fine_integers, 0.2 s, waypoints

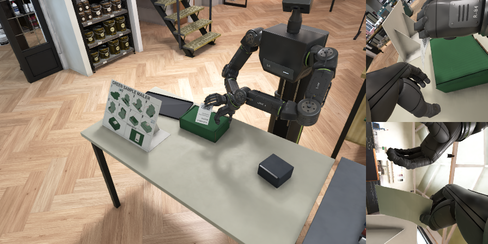R 486 -164 197, 82 -51 -26, 50 43 75, 0, tips 13 34 103, 18 45 105, 4 43 104, -10 42 102, -23 43 91. L 476 -32 160, -5 6 -100, -62 78 8, 44, tips 13 -11 105, 18 -68 105, 4 -68 105, -11 -68 102, -23 -70 92. Base. Camera 1276 725 1023, -45 -64 -62, -80 60 -5
48607,-16427,19657,12161,13843,2360,0,1257,3437,10296,1755,4487,10473,392,4267,10368,-1044,4160,10210,-2327,4290,9125,47649,-3185,15950,10319,-29355,-1211,4376,1255,-1137,10452,1779,-6774,10530,364,-6772,10507,-1052,-6804,10212,-2266,-7007,9165,0,0,0

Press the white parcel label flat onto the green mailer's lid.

48674,-16458,19693,12164,13841,2354,0,1416,3852,10163,1741,3918,10261,367,4009,10225,-1043,4131,10209,-2314,4357,9171,47649,-3093,15961,10318,-29350,-1197,4359,1266,-1148,10444,1776,-6782,10501,367,-6777,10503,-1054,-6786,10210,-2266,-7012,9162,152,1054,-719
